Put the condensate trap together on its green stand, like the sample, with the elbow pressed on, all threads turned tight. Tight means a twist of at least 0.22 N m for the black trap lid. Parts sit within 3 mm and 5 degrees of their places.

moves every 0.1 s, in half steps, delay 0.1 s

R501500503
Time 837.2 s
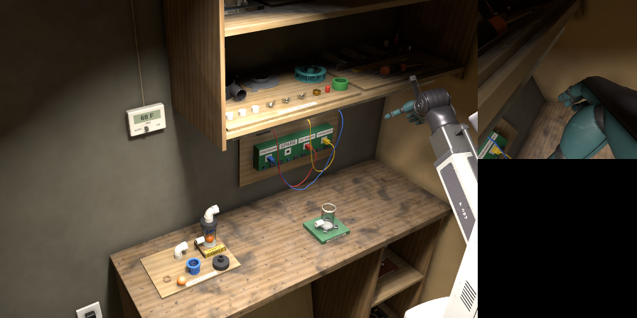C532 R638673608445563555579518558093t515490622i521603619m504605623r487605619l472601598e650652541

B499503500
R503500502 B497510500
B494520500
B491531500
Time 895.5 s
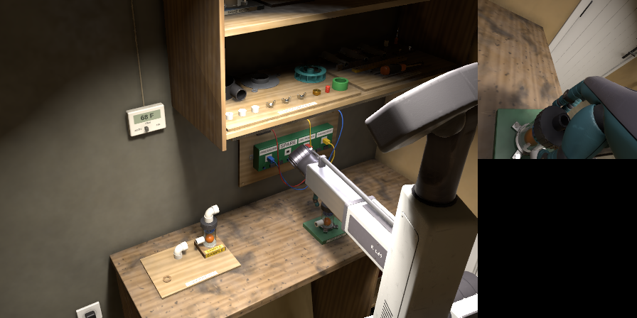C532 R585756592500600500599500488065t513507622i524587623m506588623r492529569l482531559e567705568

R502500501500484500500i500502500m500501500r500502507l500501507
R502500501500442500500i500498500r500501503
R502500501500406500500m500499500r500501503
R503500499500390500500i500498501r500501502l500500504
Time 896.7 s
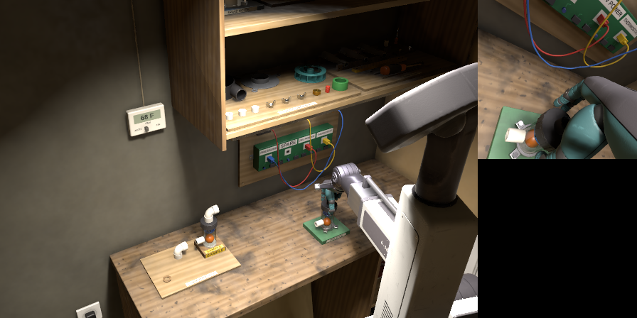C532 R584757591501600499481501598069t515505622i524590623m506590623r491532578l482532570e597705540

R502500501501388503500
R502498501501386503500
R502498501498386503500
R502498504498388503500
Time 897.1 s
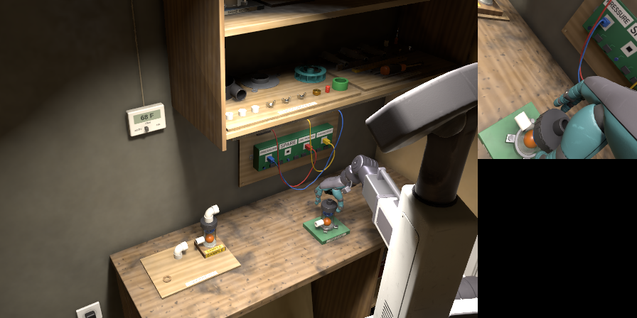C532 R585757591501600500416501555069t515505622i524590623m506590623r491532578l482532570e611705551

R502500504498388503500
R503500502497388501500
R502498501497386501500t500502500i500498500m500498500
R502498501497386501500t500506500i500495500m500494500
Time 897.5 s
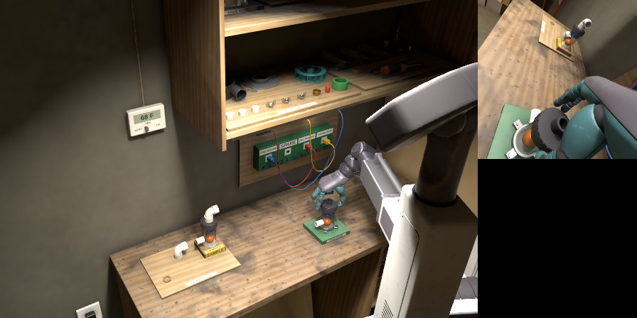C532 R585757591501600501402501478069t515505622i524590623m506590623r491532578l482532570e614705573

R503498502497404501500t500509500i500492500m500491500
R501498503496444499500t500511500i500490500m500489500
Rt500506500i500494500m500495500
R500500500497496501500t500496500i500499500
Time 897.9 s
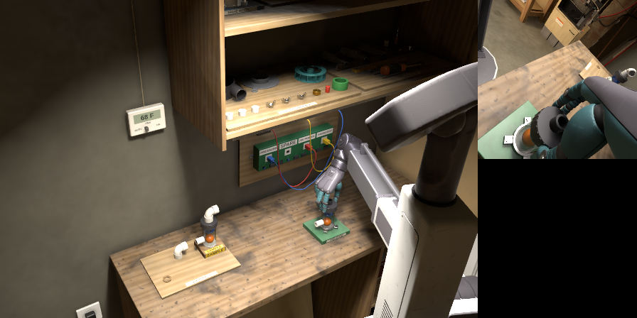C532 R585757591500600500428500430053t516512622i524580623m506580623r491532578l482532570e606705588

Rt499500499i500499500m500499499l501500500
R502500501500498500500t500506499i500496500m500496499r500499496l501500497
R502500501500514500500t500513499i500492500m500493499l502499496
R500500500500556500500m500494499r500499496
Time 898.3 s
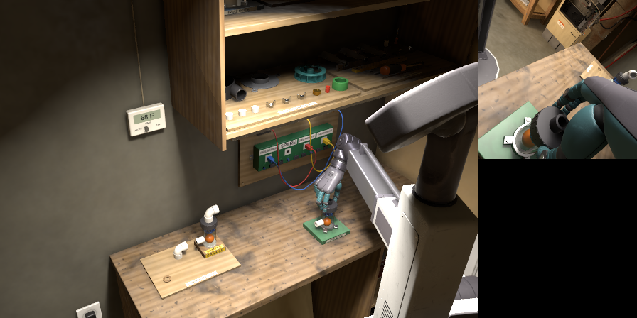C532 R585757591500600500429500430052t516512622i524579623m506578623r492531577l482532569e605705589

R500500500500594500500t501512499i499492500m500492499r500499496l502499496
R500500500502610501500t501513498r500499496l501499496
R500502500502614501500t502513498i499493499r500499496
R500502500502614501500m500494499r500499496l501499496
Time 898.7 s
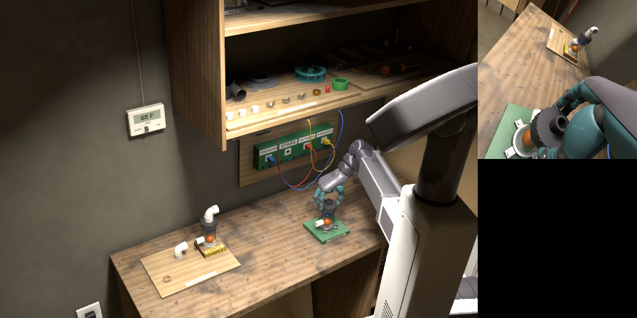C532 R585756592501600500401501488050t514511623i524577623m506576623r492530572l483530563e613705576

R498502499502614501500t504513498r500499496
R498502499502614501500
R499502497502612501500r500499496l500501498
R497502498503612499500
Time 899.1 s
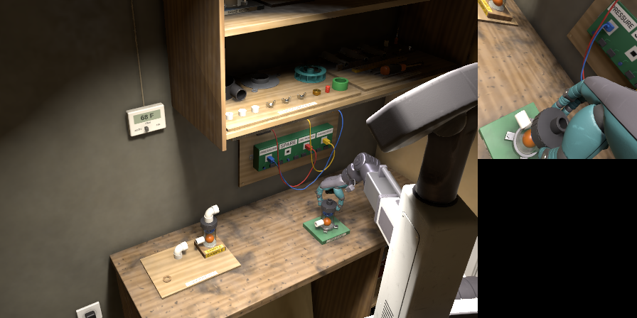C532 R585757592500600499423501564050t513512622i524577623m506577623r492529569l484530560e613705555

R497502498503614499500t506513498r500500496
R497502498503614499500t507512498m500492498r500500496l500501498
R496502499501612498500
R494500501501612498500
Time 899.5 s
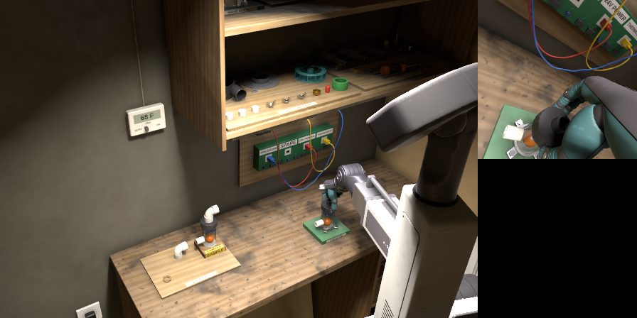C532 R585757592500600499493501600050t513513622i524579623m506578623r492529565l483531557e600705541

R494500501503614499500
R494500501503614499500
R494500501501614498500t508511498i499491499r500500498
R493500503499612497500
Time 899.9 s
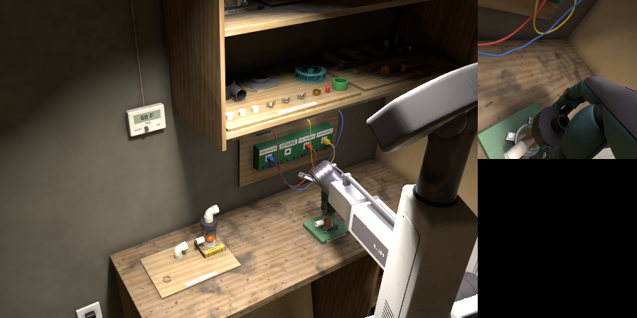C532 R586757591499600500567501574050t513514622i524579623m506579623r492528564l483531556e582705543

R495500504499612497500t504506499i499494500m500494499r500500499
R494498505498614499500t499501500i500498500m500499500r500500501
R494498505498596499500t498499500i501500500m500501500
R497498505498554499500t499498500i500499500
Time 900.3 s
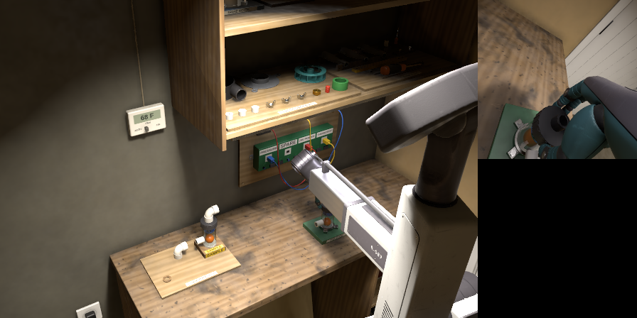C532 R585757591499600500600501503052t514514622i523582623m506582623r492528564l483531556e569706561

R499500502498518499500i500499500m500498500
Rt500498500i499499500m500498500
Rt500495500i499502500m500501499
Rt501493500i499507500m500506499r499501504l500500502
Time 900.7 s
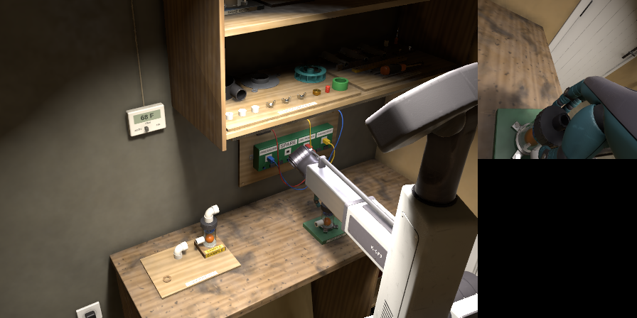C532 R585757592500600500599500488056t513512622i524583623m506584624r492528565l483531556e567706568

Ri500508500m500508499r499501506l500500508
Rm500506500l499501511
R502498501500494500500t501499500i500501500m500502500r500502509l500500506
R503500502500458500500i500499500m500499500l500500505
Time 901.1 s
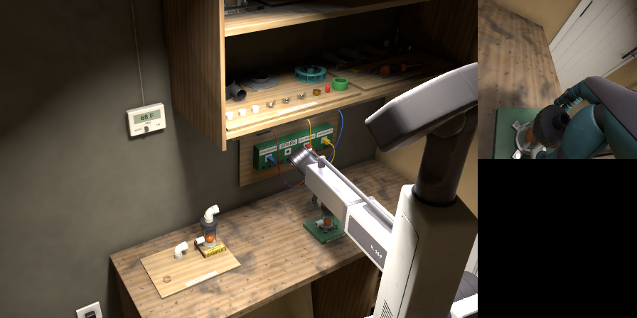C532 R585757592500600500599500489070t514506622i524591623m506591623r492529571l482531564e567706568

R503500502499420502500r500501503l500500504
R503500499500400500500r500501502l500501505
R500498500500394500500
R500498500500394500500
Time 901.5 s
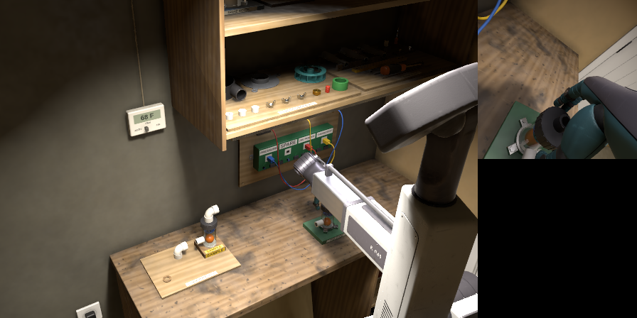C532 R585757592500600499590500543069t515506622i523590623m506590623r492531577l482531569e570706556

R502500501500394500500
R503500499502394501500
R503500499502394501500
R503500499501394503500
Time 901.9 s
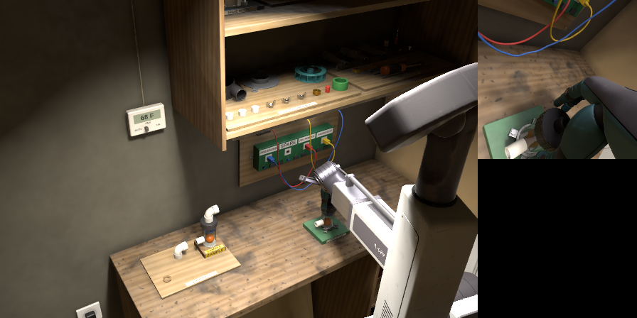C532 R584757592501600499536501593069t515506622i523590623m506590623r492532578l482532570e584705542

R502500501501396503500
R502498501501396503500
R502498501501394503500
R502498501501394503500
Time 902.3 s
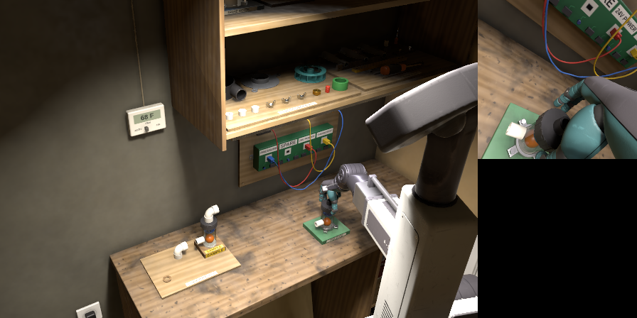C532 R584757591501600499463501593069t515506622i523590623m506590623r492532578l482532570e601705542

R502498504501394503500
R502498504499394502500
R502498501499394502500
R502498501498394503500
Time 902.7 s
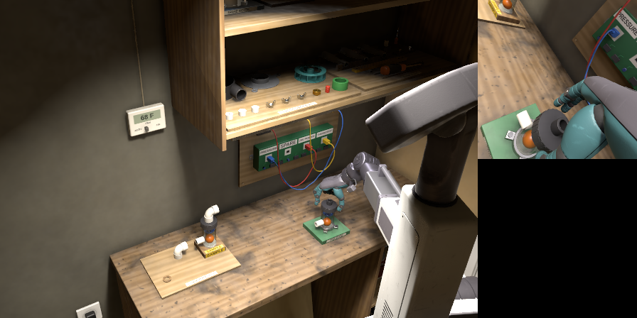C532 R585756591501600500409501542069t515506622i523590623m506590623r492532578l482532570e613705556

R503498502496394502500t500501500i500496500m500498500
R503500502497394501500t500505500i500492500m500495500
R502498501497402501500t500508500m500491500
R501498503497436501500t500511500i500493500m500489500
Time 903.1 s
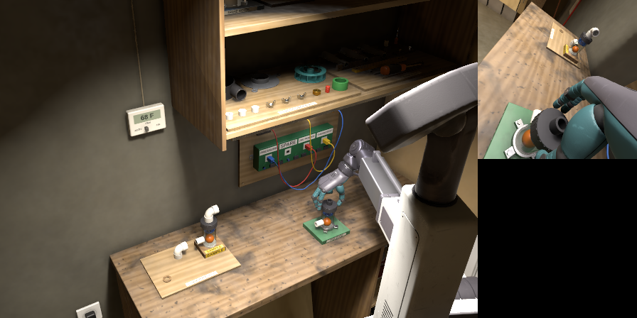C532 R585756591500600501405501468063t515508622i523584623m506587623r492532578l482532570e613705576

R501498503497474501500t500507500i500494500m500495500
Rt500495500m500495500
R500500500498498499500t500499500i500498500m500499500
R500500500500496500500t500505499i500496500m500497499r500499497l501500498
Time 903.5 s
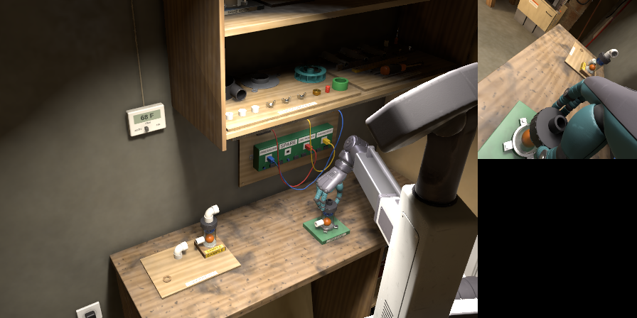C532 R585756591500600500413500451054t516510622i524579623m506579623r492532578l482532570e610705583

R502500501500504500500t500512499i500494500m500496499r500499496l501499496
R502502501500542500500l502499496
R500502500500580500500t500512498i499490499m500493499r500499496l502499496
R500504500502602501500t501512498r500499496l502500496
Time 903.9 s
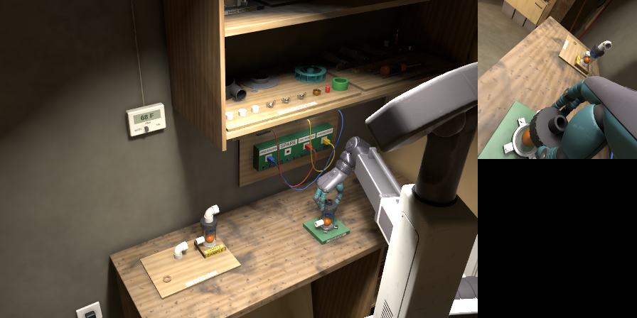C532 R585756592501600500405500467051t515512622i524578623m506577622r492531575l483531566e611705581

R500506500502606501500t503513498r500499496l501499496
R500506500502606501500r500499496l501499496
R498508499502606501500i499492500r500499496l500500497
R498508499502608501500
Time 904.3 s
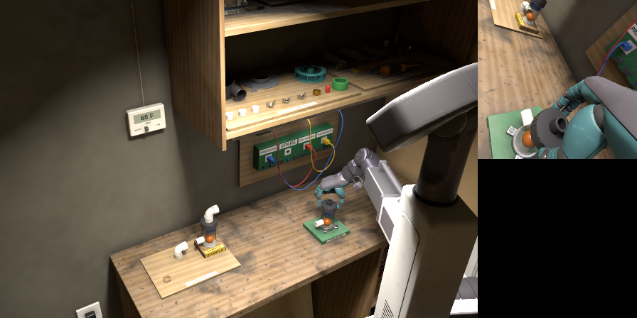C532 R585757592500600499409501541050t513512622i524577623m506576622r492529570l484530561e614705562

R498508499502606501500t506513498r500499496l500500498
R498510499501598498500
R496510499501590498500t507512498r500500496l500501498
R496510499503584499500
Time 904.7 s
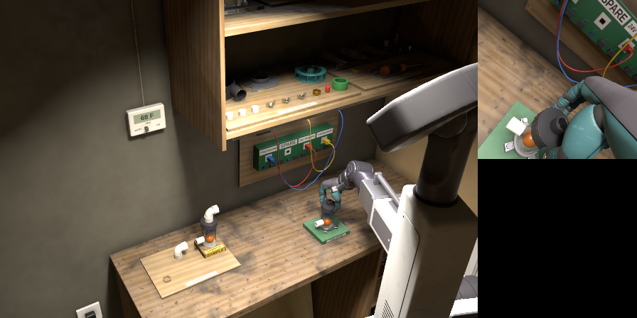C532 R585757592500600499459501591050t512513622i523578623m506577623r492528567l483530558e606705545

R496510499503580499500
R494510501500574500500t509511498i499490499m500492499r500500497
R496508502500568500500
R499508502500558500500
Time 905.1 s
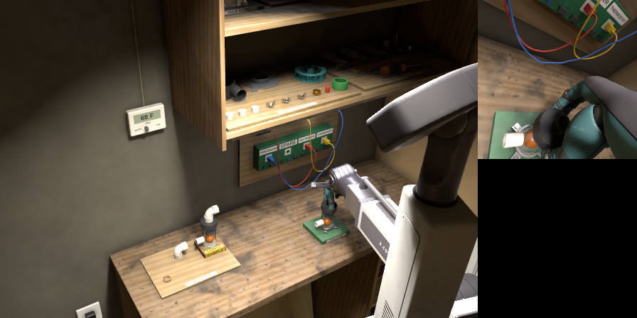C532 R585757592499600500512500599049t509513622i524577623m506579623r492529565l483531557e594706540

R499508502498548499500t514511499m499490498
R502506501498536499500
R504506498498526499500
R505506496498516499500t502509499i498495499
